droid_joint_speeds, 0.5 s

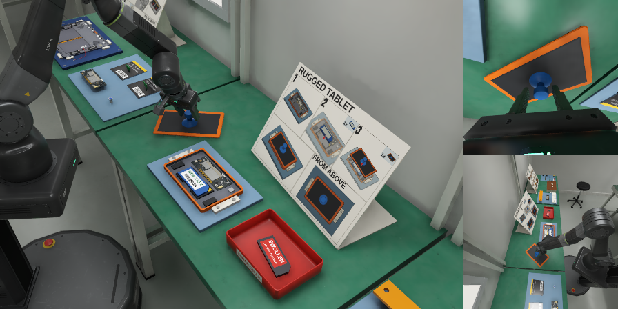R joints -27 42 97 32 23 -59, 514 218 41, 22 34 -91, -85 53 0, 48. Torso joints 442. Base. Camera 591 -974 887, 4 76 -65, 100 -6 -1

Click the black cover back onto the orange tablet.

[-0.01, 0.02, -0.01, 0.00, -0.01, 0.00, 0.93, 0.000, 0.000, 0.000, 0.000]
